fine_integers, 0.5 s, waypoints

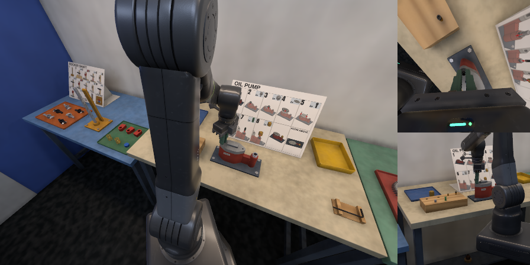R 336 -246 972, 0 0 -100, 47 -88 0, 8. Camera -90 -22 1477, 70 -18 -69, -25 -97 0
33646,-24649,97185,-30469,-7573,-6,837

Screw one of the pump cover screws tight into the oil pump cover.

33675,-24680,97148,-30983,4988,-8,0
